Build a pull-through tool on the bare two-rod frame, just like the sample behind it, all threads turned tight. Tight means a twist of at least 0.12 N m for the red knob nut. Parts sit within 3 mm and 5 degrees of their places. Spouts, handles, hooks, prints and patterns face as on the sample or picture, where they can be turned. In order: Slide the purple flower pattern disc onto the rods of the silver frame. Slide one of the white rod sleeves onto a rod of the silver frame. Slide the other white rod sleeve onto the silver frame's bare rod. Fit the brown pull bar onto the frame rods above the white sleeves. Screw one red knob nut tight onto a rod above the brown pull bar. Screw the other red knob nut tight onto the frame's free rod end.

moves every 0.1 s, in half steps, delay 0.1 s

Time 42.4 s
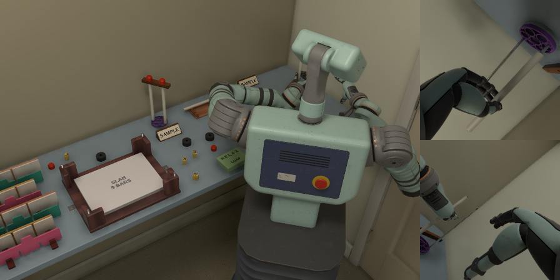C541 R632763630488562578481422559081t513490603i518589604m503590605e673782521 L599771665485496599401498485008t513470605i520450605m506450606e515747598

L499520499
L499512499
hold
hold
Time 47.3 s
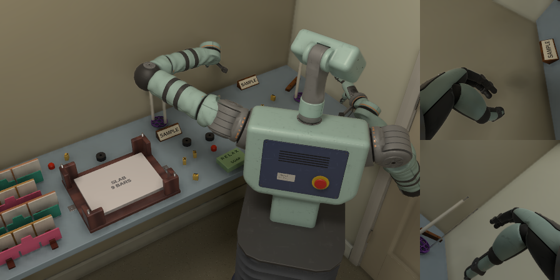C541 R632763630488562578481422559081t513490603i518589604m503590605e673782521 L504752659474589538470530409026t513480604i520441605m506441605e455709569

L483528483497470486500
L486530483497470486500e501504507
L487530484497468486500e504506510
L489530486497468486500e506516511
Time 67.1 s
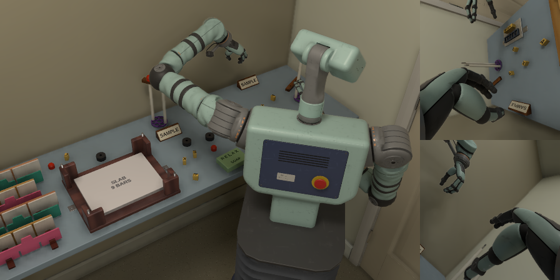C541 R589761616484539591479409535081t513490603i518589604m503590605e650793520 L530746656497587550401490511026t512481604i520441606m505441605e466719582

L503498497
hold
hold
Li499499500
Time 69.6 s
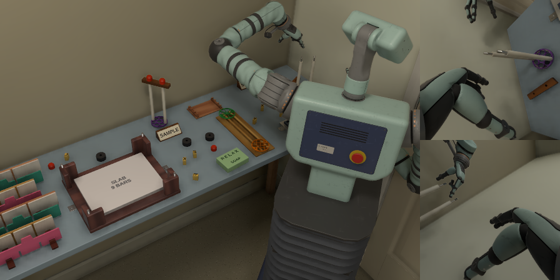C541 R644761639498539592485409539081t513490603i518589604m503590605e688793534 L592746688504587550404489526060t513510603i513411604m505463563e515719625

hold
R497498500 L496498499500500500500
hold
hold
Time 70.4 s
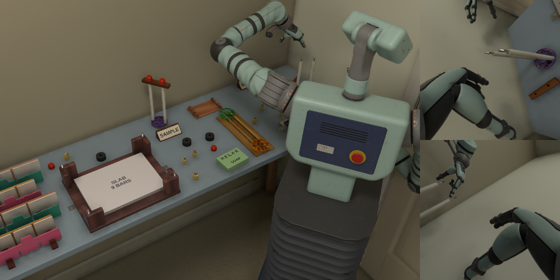C541 R644761639499539592485409539081t513490603i518589604m503590605e688793534 L592746688504587550404490527060t513510603i513411604m505463563e516719626

hold
hold
hold
hold
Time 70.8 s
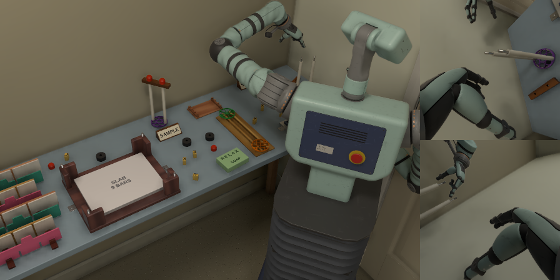C541 R644761639499539592485409539081t513490603i518589604m503590605e688793534 L591746688505587550404490527060t513510603i513411604m505463563e516719626

hold
hold
hold
hold
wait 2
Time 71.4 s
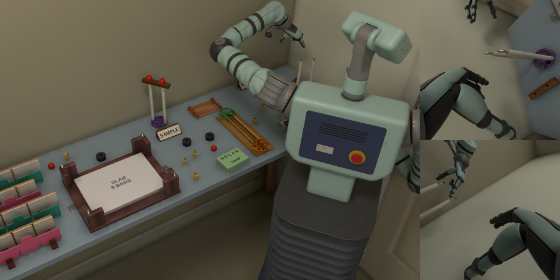C541 R644761639499539592485409539081t513490603i518589604m503590605e688793534 L591746688505587550404490527060t513510603i513411604m505463563e516719626

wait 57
L504514499497504500500t499491501i499504501
L506536500492510500500t499485502i499509502
L508558503486516500500t500483501i500511501
L513574504482520501500t500486500i500513500
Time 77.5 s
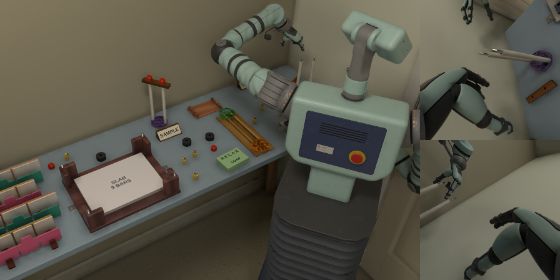C541 R644761639499539592485409539081t513490603i518589604m503590605e688793534 L592752688507589546406491532047t512500604i513417605m505463563e517721627

L513586504480522503500t500490500i500511500
L513590504480522503500t500495500i500510500
L514590506482522501500t501489499i501509500m500500499
L514590506483520500500t500499500i500501500
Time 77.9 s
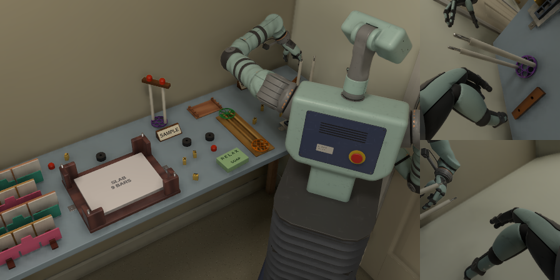C541 R644761639499539592485409539081t513490603i518589604m503590605e688793534 L595772689513595529413497548028t512489604i513431605m505463563e526731631

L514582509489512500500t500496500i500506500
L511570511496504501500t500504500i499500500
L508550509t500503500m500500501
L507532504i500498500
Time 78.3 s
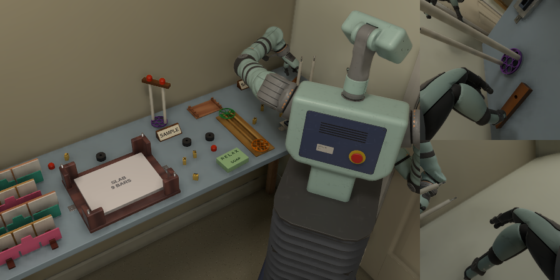C541 R644761639499539592485409539081t513490603i518589604m503590605e688793534 L597790692515597521417501555024t513486604i513435605m505463562e539740634

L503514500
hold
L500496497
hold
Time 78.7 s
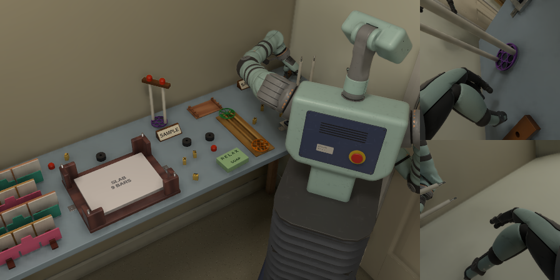C541 R644761639499539592485409539081t513490603i518589604m503590605e688793534 L598793692515597521417500555026t512488604i513434606m505463563e542742634

hold
hold
L496496501506498497500
L490494507511494494500
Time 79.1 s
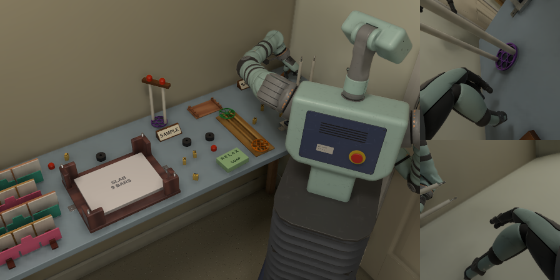C541 R644761639499539592485409539081t513490603i518589604m503590605e688793534 L598793693515596522416500555026t512488604i513434606m505463563e542742634

L484492513517492492500
L481492518521490490500
L477494522526488489500e462506484
L477494522527488488500
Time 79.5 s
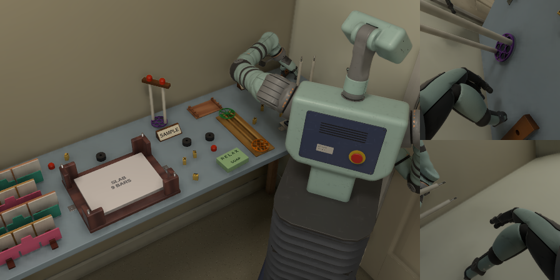C541 R644761639499539592485409539081t513490603i518589604m503590605e688793534 L594792697519591536413498549026t513488604i513434606m505463563e535744631

L477494519524488488500
L483496517519490490500
L493504515511494494500
L501512513506498497500
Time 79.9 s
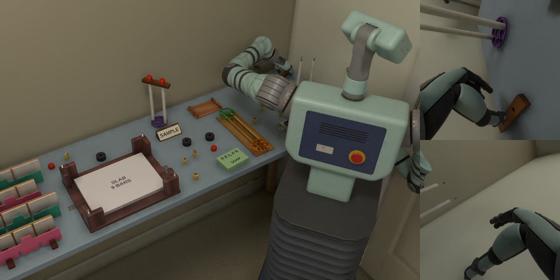C541 R644761639499539592485409539081t513490603i518589604m503590605e688792534 L590792702522583551409498542026t513488604i513434606m505463563e528746627

L504508507
hold
hold
hold
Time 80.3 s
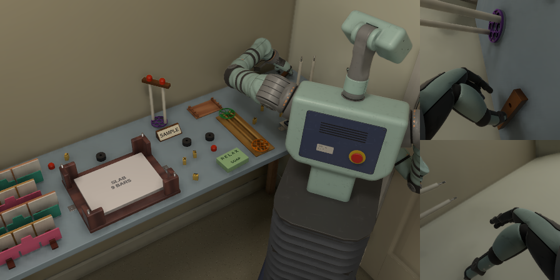C541 R644761639499539592485409539081t513490603i518589604m503590605e688792534 L591794704523582553409498541026t513488604i513434606m505463563e530748628

hold
L498502507503494500500
L498510518506490500500
L501516521506492500500
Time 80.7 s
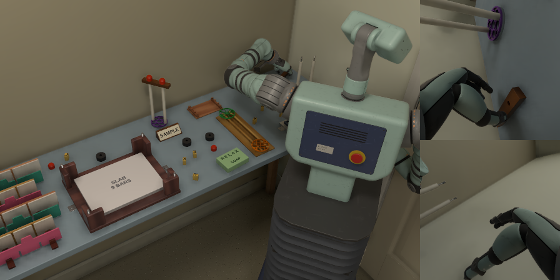C541 R644761639499539592485409539081t513490603i518589604m503590605e688792534 L590795705521581554408498539026t513488604i513434606m505463563e530748627

L503518520504494499500
L505518517
L505516514
L504508507501500501500
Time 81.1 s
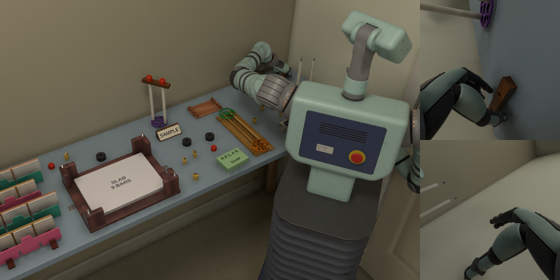C541 R644761639499539592485409539081t513490603i518589604m503590605e688792534 L591799710520580557407498536026t513488604i513434606m505463563e535750629

hold
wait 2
Lt500497500i500503500
Lt500494500i500505500
hold
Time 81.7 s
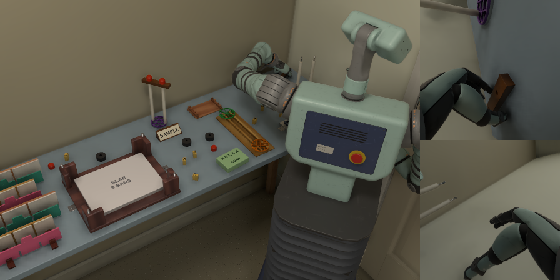C541 R644761639499539592485409539081t513490603i518589604m503590605e688792534 L591800711520580557407498536025t513487604i512434605m505463563e537751629

Li500506500
Lt500496500i500506500
Li501506500
Lt500496500i501507500
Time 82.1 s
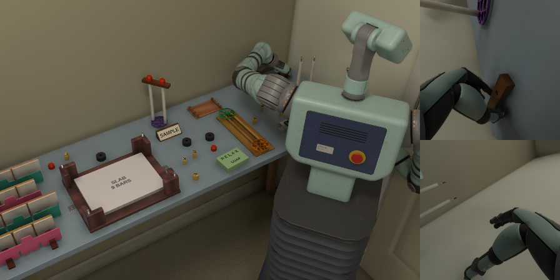C541 R644761639499539592485409539081t513490603i518589604m503590605e688792534 L591800711520580557407498536017t513481604i512439606m505463563e537751629

Lt500496500i501507500
Lt500496500i501507499
Lt500496500i501508499
Lt500496500
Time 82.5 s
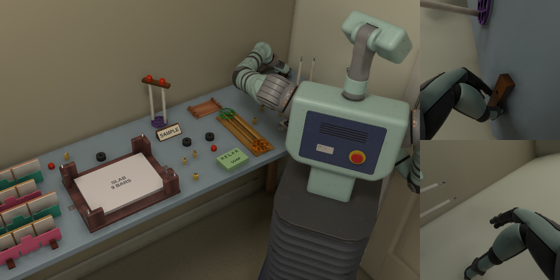C541 R644761639499539592485409539081t513490603i518589604m503590605e688792534 L591800711520580557407498536011t513477604i513445606m505463563e537751629

Lt500497499m500500499
Lt501491497i502510496m500500497
Lt501485495i502516494
Lt501485495m500500497
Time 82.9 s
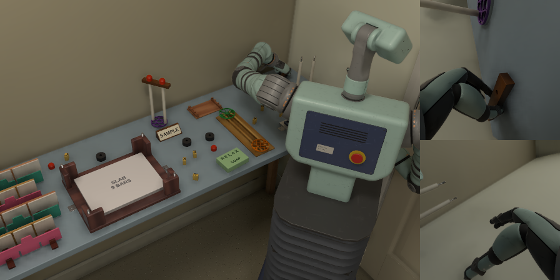C541 R644761639499539592485409539081t513490603i518589604m503590605e688792534 L591800711520580557407497536008t513476604i513447605m505463561e537751629

Lt501487496i502513496m500500497
Lt501489497i502511496
Lt500494499i501507498m500500497
hold
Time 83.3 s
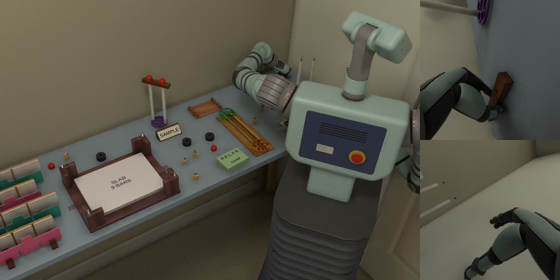C541 R644761639499539592485409539081t513490603i518589604m503590605e688792534 L591800711520580557407497536008t513476604i513447605m505463558e537751629

L501492496m500500497
L503474494
L503454492
L503440486500498500500
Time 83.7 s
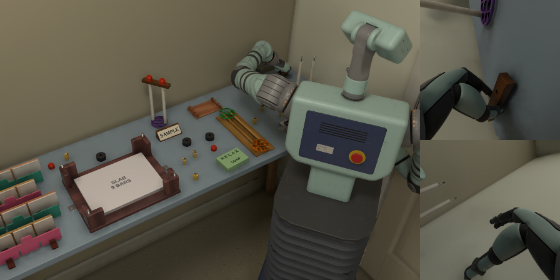C541 R644761639499539592485409539081t513490603i518589604m503590605e688792534 L591797711519580557407497536009t513477604i513447605m505463555e536750629

L502434482
L498432472499496499500
L492432460496494499500t500491498i501508498m500499499e446464488
L484430443494492497500t501490497i502510497e432454479
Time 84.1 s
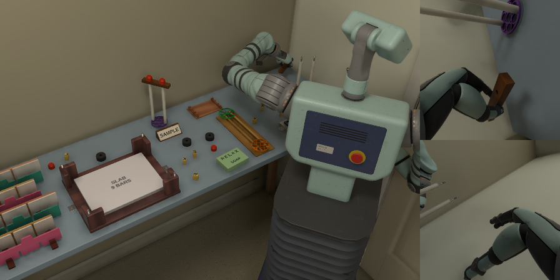C541 R644761639499539592485409539081t513490603i518589604m503590605e688792534 L591784706518580557406498533009t513477604i513447605m505463555e528745628

L478424429492490494500t501488497i502512497m500499498
L474422422492490494500t501487496i502514496
L476422420492490494500t501486496i502515495
L478422423490490496500t501485495i502516494
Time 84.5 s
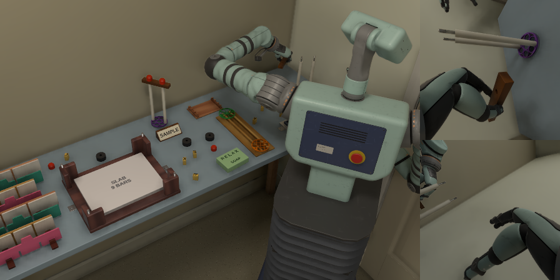C541 R644761639499539592485409538081t513490603i518589604m503590605e688792534 L585768691516582554403502525008t513476604i513447605m505462553e511733621

L481420426490490496500
L485416431490490496500
L488412431490492496500
L491410433492494497500
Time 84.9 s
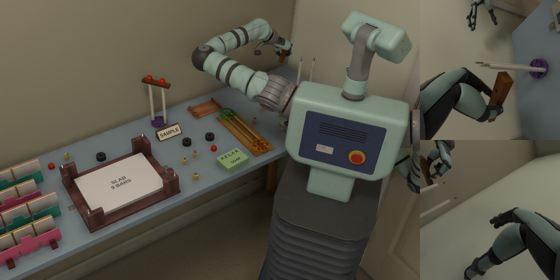C541 R644761639499539592485409539081t513490603i518589604m503590605e688792534 L581751675514585550402507517008t513476604i513448605m505462552e500718612

L495408438492494497500
L504404443492498497500
L513402451493502498500
L525406462494510500500
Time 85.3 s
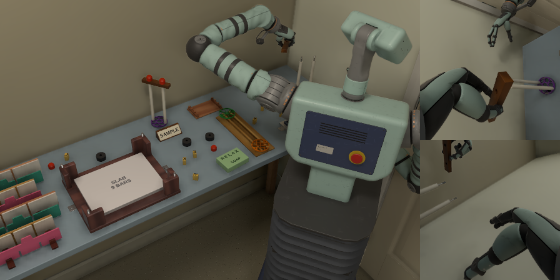C541 R644761639499539592485409538081t513490603i518589604m503590605e688792534 L581731662514588546401509513008t513476604i513448605m505462552e496703603

L534414475496516499500
L541432491497522500500
L544450502499524501500
L538468505501522501500
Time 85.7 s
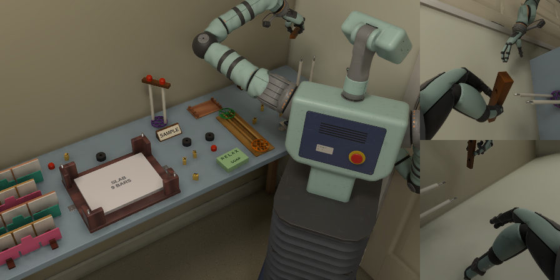C541 R644761639499539592485409539081t513490603i518589604m503590605e688792534 L588715658519589541404509526008t513476604i513448605m505462552e501705610

L528478503503516500500
L514486497
Lt501490498i502510497
Lt500494499i501506498
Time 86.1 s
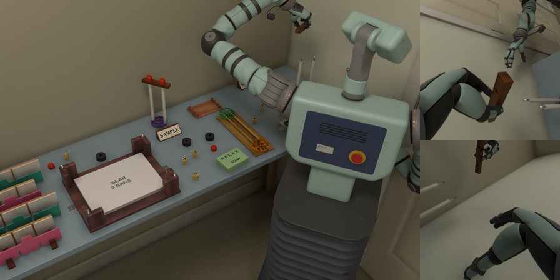C541 R644761639499539592485409539081t513490603i518589604m503590605e688792534 L593712659523589540407508535008t513476604i513447605m505462552e508707618

L501498499
Lm500500501 B499501500
B492506500
B480514500
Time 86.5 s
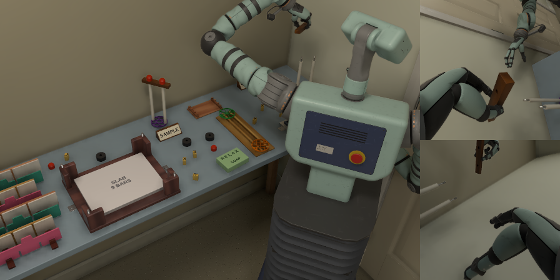C541 R644761639499539592485409539081t513490603i518589604m503590605e688792534 L593712659523589540407508535009t513477604i513447605m505462553e508707619

B468522499
B463526499
B465525500
B474518500
